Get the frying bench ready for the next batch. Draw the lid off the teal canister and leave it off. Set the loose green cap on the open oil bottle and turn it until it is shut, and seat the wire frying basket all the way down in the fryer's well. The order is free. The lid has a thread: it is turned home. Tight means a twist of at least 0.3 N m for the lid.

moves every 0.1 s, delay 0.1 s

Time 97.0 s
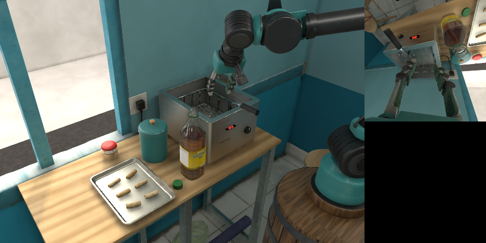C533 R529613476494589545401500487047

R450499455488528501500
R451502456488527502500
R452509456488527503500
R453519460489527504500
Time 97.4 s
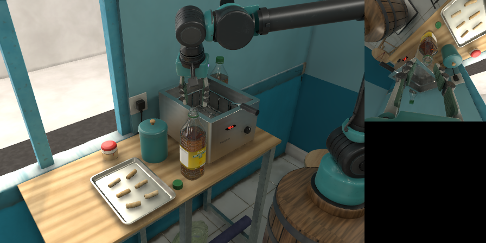C533 R508614458508595529404500527047

R461535467491523505500
R471549476492518504500
R485558488494512503500
R495562499497507502500
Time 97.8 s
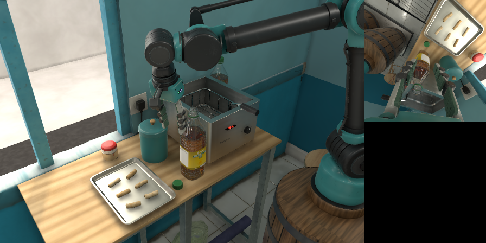C533 R493630445510598515417500555047

R503563505
R505563507
R506559508
R506553508
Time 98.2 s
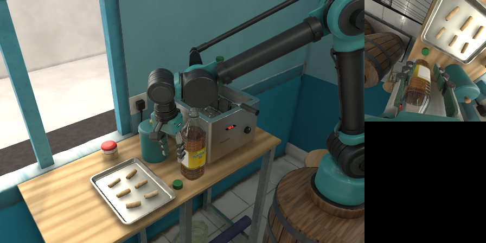C533 R493658447510599513419500558047

R506541506
R504528504
R503513502
hold
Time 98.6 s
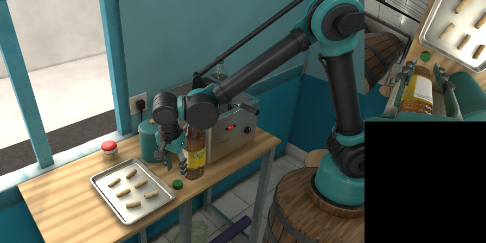C533 R495674450510599513419500558047

hold
hold
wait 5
R503507501
R504516502
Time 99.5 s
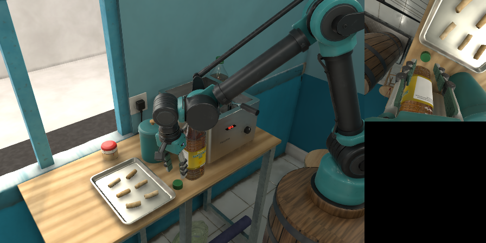C533 R495675450510599513419500558047

R504524503
R503526504
R503523503
R503516502500500500460
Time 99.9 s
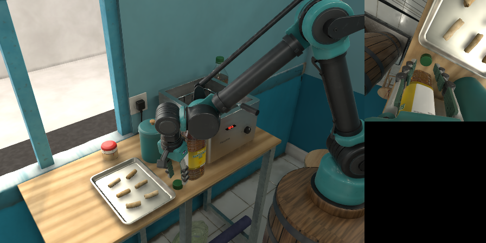C533 R496684451510599513419500558047

R502508501500500500460
R501502501500500500460
R501499500500500500460
R501498500500500500464
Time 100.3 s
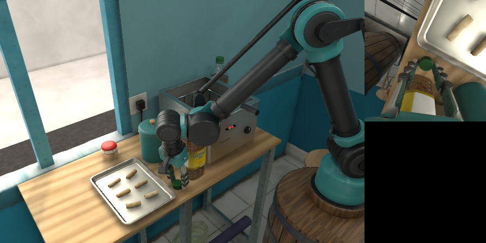C533 R497689451510599513419500558036

hold
hold
R501499500
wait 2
R500488499
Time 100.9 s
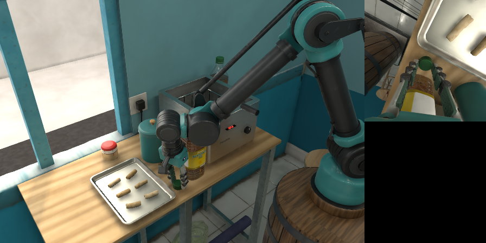C533 R497689451510599513419500558035

R499476497
R498461495
R496450493500499501500
R495441492500493501500
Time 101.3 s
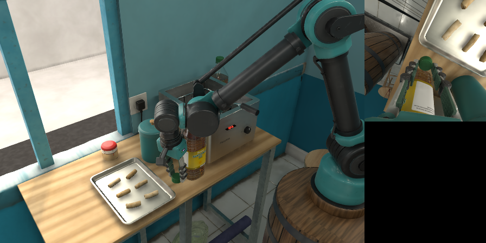C533 R496677450510599513419500558035

R495438492499483501500
R496443493499468500500
R496451494499455500500
R496457495500448501500
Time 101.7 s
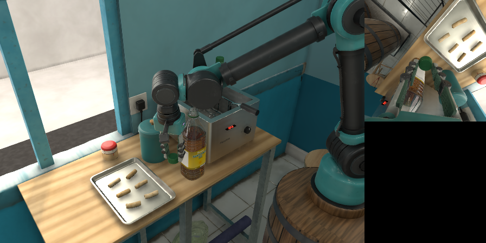C533 R493653447505599514404501528035

R497460495500446501500
R497462495499446500500
R496462495499446500500
R496462495499446500500
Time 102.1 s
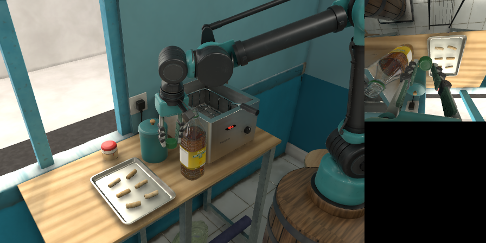C533 R491637444494599513412501452035

R498463495499446500500
R499465497500446500500
R501468499500447500500
R504474504500447499500
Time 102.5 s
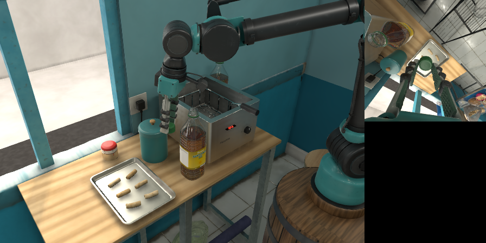C533 R490622442488599504472500404035

R509481509500447498500
R514488514500447498500
R517493518501447498500
R520497521502446498500
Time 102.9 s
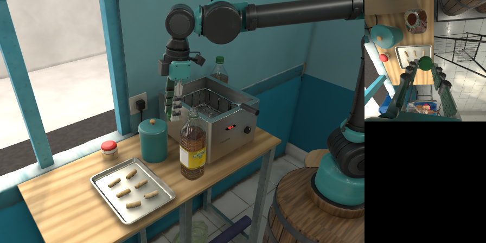C533 R494615447491599495547500412035

R522499523503446498500
R523500524504447498500
R522500524504447498500
R521500524504446499500
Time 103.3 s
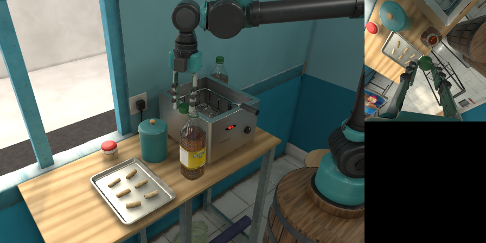C533 R503615457498600494596500471035

R521501524504447500500
R518503519503450501500
R512504512502454501500
R506505506502464500500
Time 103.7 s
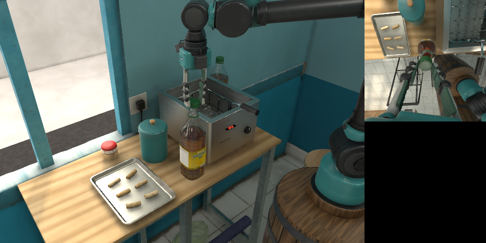C533 R511616466500600498590501545035

R502504502502475500500
R501502500501487500500
hold
hold
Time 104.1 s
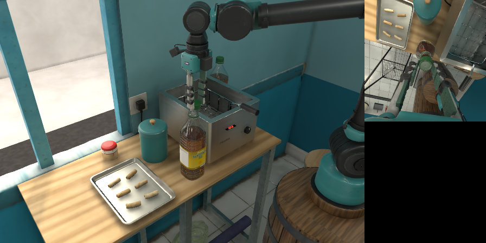C533 R512618467500600500571499570035

hold
R500500500
R499502500
R499503500
R500503499
R501503499
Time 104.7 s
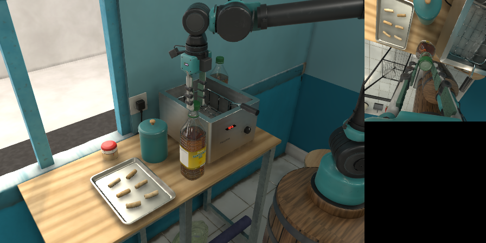C533 R511619467500600500571500570035

R501503500
R500502501
R499500501
R499500501499499500500
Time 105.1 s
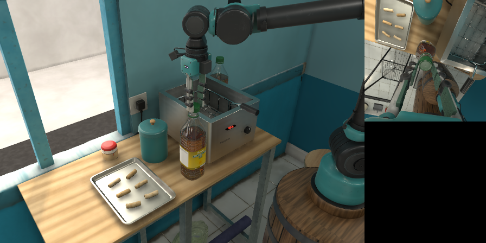C533 R511621467500600500571500570035

R499500501498499499500
R500501501496500496500
R499502501494500494500
R500503501493500494500
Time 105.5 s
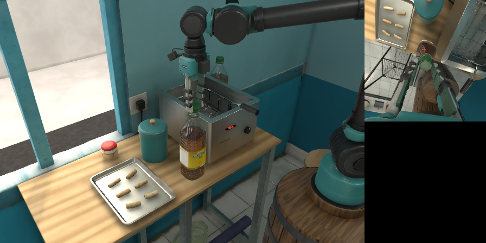C533 R510621467503600497571500570035

R500503501494500494500
R500503500496500496500
R500503500
R501503500
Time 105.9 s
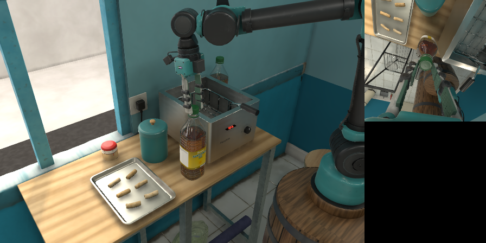C533 R510623468511599489571500570035

R501504500
R501499500
hold
hold
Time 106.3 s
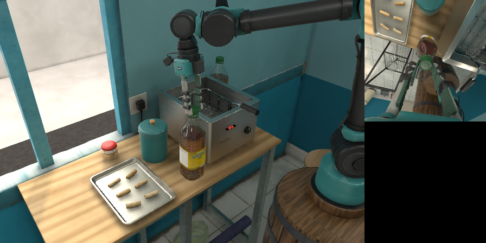C533 R510624468511599488571500570035

hold
hold
hold
R501500500501505500500
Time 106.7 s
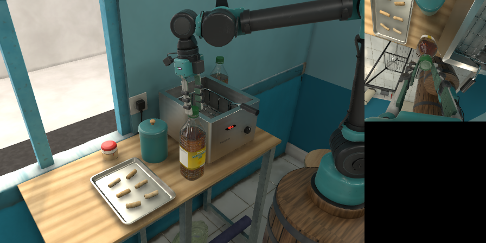C533 R510624468511599488571500570035

R501503500501517500500
R501505500500530500500
R501507499500538500500
R501508499501542500500
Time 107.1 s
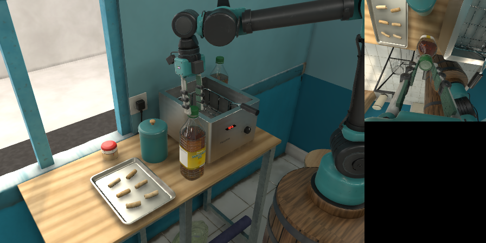C533 R510624468508599486585500552035

R501509500500544500500
R501509500500544500500
R501510500500544499500
R501510499500544499500
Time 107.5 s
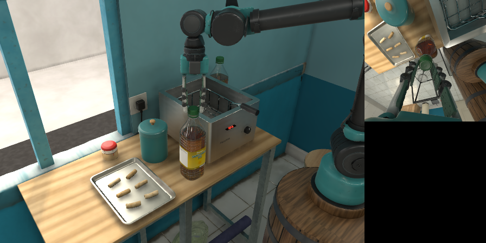C533 R510624468498599484600501493035

R501510500500544499500
R501510500500544499500
R501511500500544499500
R501511500500544499500
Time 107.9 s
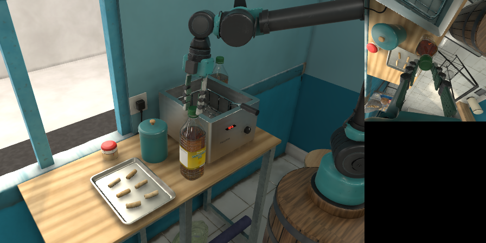C533 R509624468489599488576500435035

R501510500500544499500
R501510500500544499500
R501510500500544499500
R501511500500544499500
